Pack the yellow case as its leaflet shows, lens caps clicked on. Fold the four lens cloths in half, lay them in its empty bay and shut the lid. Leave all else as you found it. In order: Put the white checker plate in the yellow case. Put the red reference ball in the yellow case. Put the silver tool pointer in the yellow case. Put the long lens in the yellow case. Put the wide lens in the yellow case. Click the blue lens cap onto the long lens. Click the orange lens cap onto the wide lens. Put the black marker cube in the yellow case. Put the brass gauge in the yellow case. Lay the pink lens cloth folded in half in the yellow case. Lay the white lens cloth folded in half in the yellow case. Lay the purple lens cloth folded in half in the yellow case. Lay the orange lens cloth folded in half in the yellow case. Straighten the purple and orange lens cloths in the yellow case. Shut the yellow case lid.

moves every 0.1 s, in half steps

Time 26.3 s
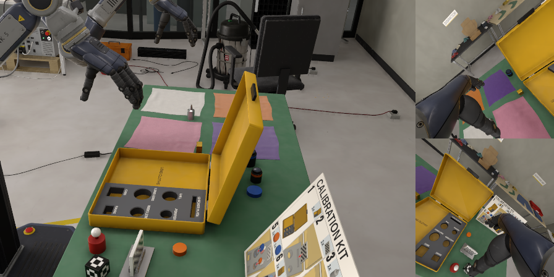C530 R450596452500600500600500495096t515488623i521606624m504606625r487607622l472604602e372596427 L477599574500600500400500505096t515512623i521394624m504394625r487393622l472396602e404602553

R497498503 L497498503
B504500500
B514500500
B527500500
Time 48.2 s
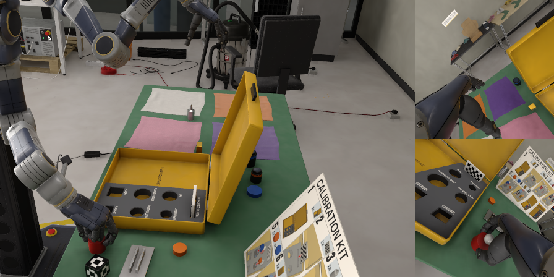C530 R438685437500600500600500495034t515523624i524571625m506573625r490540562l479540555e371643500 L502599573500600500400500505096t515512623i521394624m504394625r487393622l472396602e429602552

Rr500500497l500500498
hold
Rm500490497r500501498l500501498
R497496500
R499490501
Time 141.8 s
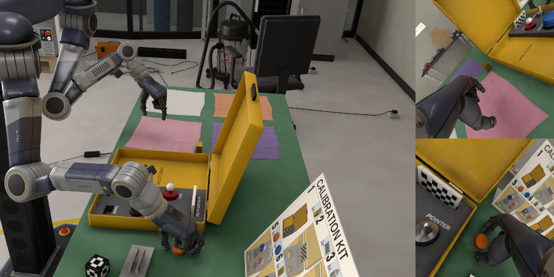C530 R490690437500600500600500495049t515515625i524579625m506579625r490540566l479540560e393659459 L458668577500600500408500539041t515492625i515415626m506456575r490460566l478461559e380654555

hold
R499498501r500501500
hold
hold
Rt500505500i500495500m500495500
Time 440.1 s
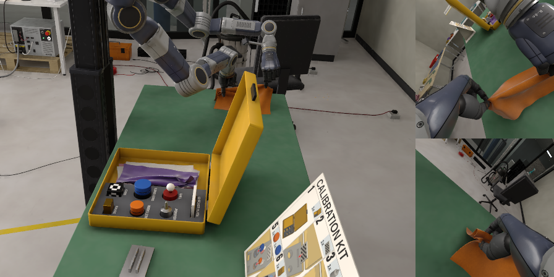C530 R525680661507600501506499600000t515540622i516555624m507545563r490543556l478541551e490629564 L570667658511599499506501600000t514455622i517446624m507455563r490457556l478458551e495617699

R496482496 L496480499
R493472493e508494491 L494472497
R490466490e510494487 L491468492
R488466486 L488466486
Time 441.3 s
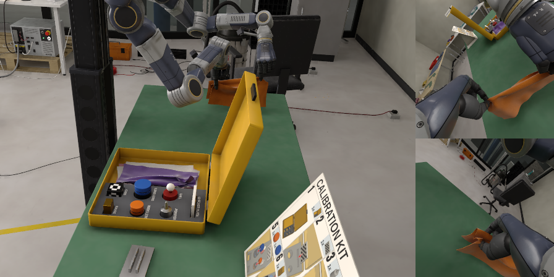C530 R516667648507600501506498600000t515540622i516555624m507545563r490543556l478541551e486634552 L562654646508600498506501600000t514455622i517446624m507455563r490457556l478458551e493617701

R476490467 L478492465
R476492467501500501500 L479492467
R478492468 L479492469499502501500
R481492474499500501500 L482492475
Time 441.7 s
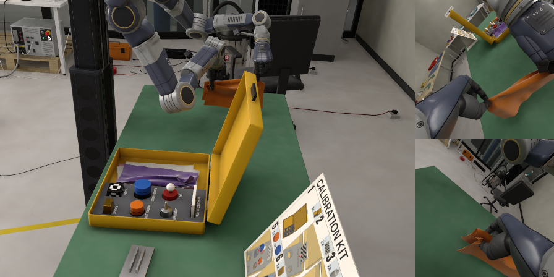C530 R511665641506600502506498600000t515540622i516555624m507545563r490543556l478541551e480637547 L557653639508600498506501600000t514455622i517446624m507455563r490457556l478458551e492619700

R487496482 L487494482
R491498489 L493496490
R494498495 L496498496501498501500
L497498497
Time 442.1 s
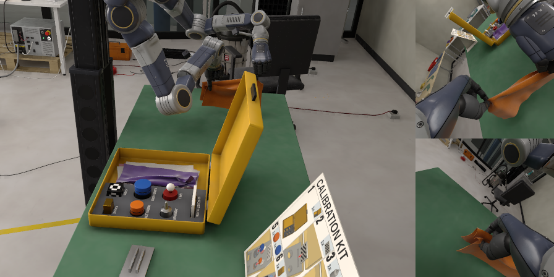C530 R510665639506600501506498600000t515540622i516555624m507545563r490543556l478541551e478638545 L556652636507600498506501600000t514455622i517446624m507455563r490457556l478458551e492619699

L499498499500500500500
hold
hold
hold
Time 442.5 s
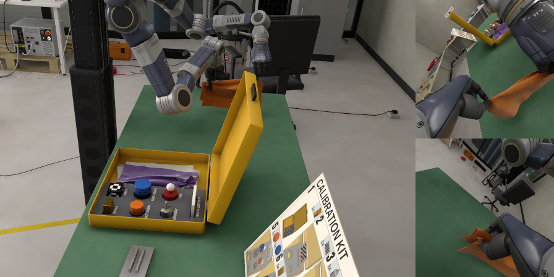C530 R510665639505600501506499600000t515540622i516555624m507545563r490543556l478541551e478638545 L556652636507600498506501600000t514455622i517446624m507455563r490457556l478458551e492619699

hold
hold
hold
L497498497
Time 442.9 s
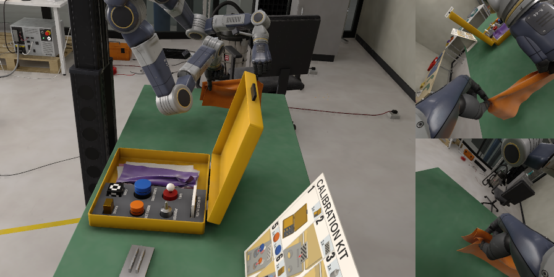C530 R510665639505600501506499600000t515540622i516555624m507545563r490543556l478541551e478638545 L556652636507600498506501600000t514455622i517446624m507455563r490457556l478458551e492619699

B499499500
B496494500
B490486500
B483478500
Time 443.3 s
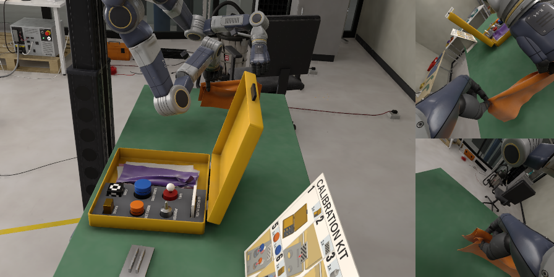C530 R507665636505600501506499600000t515540622i516555624m507545563r490543556l478541551e476638543 L553653633506600498506502600000t514455622i517446624m507455563r490457556l478458551e490620696

B477470500
B473462500
B469456500
B465453500
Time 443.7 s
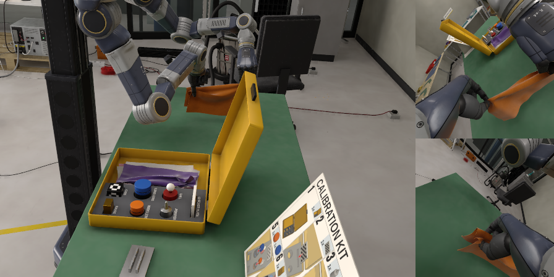C530 R494665622506600501506499600000t515540622i516555624m507545563r490543556l478541551e462638528 L540652619507600498506501600000t514455622i517446624m507455563r490457556l478458551e477620682

B462450500
B461448500
B461447501
B462448501
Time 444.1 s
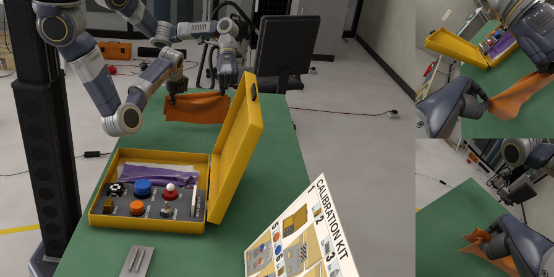C530 R475665601506600501506499600000t515540622i516555624m507545563r490543556l478541551e443638507 L520652598507600498506502600000t514455622i517446624m507455563r490457556l478458551e457620661

B464451500
B467455500
B471460500
B475467500
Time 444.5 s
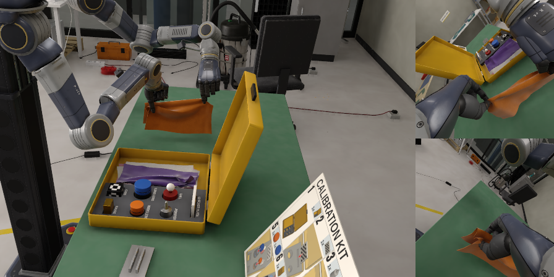C530 R456664580506600501506498600000t515540622i516555624m507545563r490543556l478541551e427638488 L502652577507600498506501600000t514455622i517446624m507455563r490457556l478458551e441619642

B481474500
B487482500
B493490500
hold
